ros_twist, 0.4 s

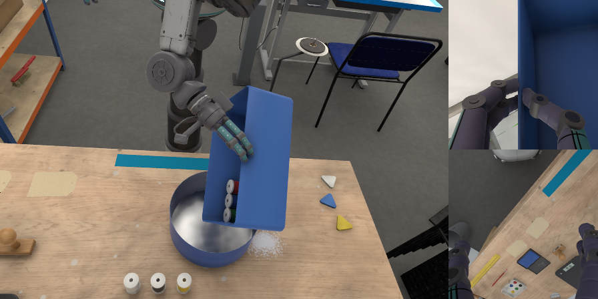R 324 34 395, 0 0 -100, 0 100 0, 83, tips 0 -50 96, 8 49 97, -8 49 97. L 311 455 298, -7 92 -38, -39 -38 -84, 0, tips 0 3 94, 8 -7 96, -8 -3 95. Camera 588 600 658, -54 -36 -76, -67 73 13

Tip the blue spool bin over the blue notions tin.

right_twist: {linear: {x: 0.000, y: 0.000, z: 0.000}, angular: {x: 0.00, y: 0.00, z: 0.00}}
right_gripper: {position: 0.083}
right_thumb: {thumb_x: 0.000, thumb_y: 0.000, thumb_z: 0.000}
right_index: {index_x: 0.000, index_y: 0.000, index_z: 0.000}
right_middle: {middle_x: 0.000, middle_y: 0.000, middle_z: 0.000}
left_twist: {linear: {x: -0.011, y: 0.021, z: -0.014}, angular: {x: 0.47, y: 0.46, z: -0.42}}
left_gripper: {position: 0.000}
left_thumb: {thumb_x: 0.000, thumb_y: 0.000, thumb_z: 0.006}
left_index: {index_x: 0.000, index_y: 0.004, index_z: -0.008}
left_middle: {middle_x: 0.000, middle_y: 0.000, middle_z: 0.000}
